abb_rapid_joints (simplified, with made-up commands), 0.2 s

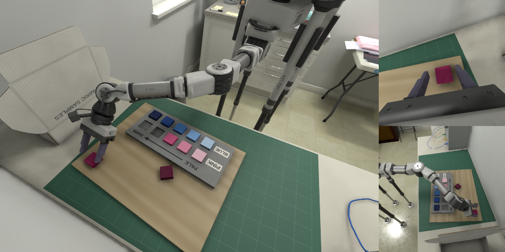R joints -13 94 99 55 120 63 -65, 1037 -123 56, 65 16 -74, 23 -97 -1, 64. Torso joints 611. Base. Camera 1041 312 587, -49 -42 -76, -69 72 6
MoveAbsJ [-13.4,93.5,98.6,54.7,119.8,63.4,-64.9], v10, fine, tool0;
g_MoveTo 63.6;
Set_torso [610.8];
Set_base [0.0,0.0,0.0];

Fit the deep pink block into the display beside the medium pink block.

MoveAbsJ [-12.9,92.3,99.2,53.8,120.5,62.3,-65.2], v80, fine, tool0;
g_MoveTo 49.6;
Set_base [-0.1,0.1,0.0];
